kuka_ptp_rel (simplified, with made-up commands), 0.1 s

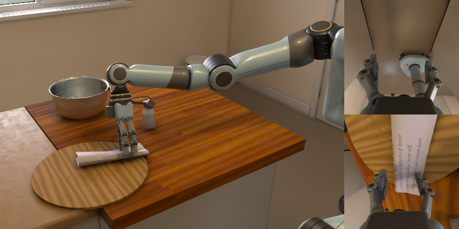R joints 71 23 29 32 -98 -7, 663 -409 942, 13 37 -92, -15 -91 -38, 72. L joints 53 0 54 0 -111 0, 608 241 856, -10 0 -99, 0 -100 0, 104. Torso joints 423. Camera 1105 507 1565, -50 -75 -45, -83 55 0

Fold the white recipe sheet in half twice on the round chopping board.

R: PTP_REL {A1 -0.12, A2 0.68, A3 -0.27, A4 1.28, A5 0.27, A6 -0.67}
R: GRIP(55.6)
L: PTP_REL {A1 -0.02, A2 -0.03, A3 0.08, A4 -0.04, A5 -0.04, A6 0.02}
